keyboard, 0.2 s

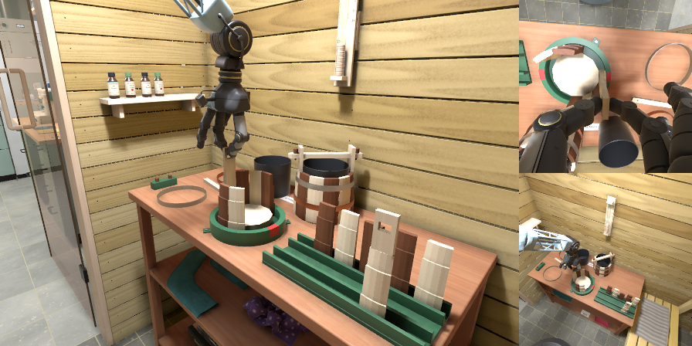R -84 199 829, -5 100 6, -68 -8 73, 4, tips 0 -16 175, 30 94 177, 0 11 177, -30 94 176. Camera 1191, 0 31 95, 100 0 0

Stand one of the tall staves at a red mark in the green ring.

> f5 s1 x4
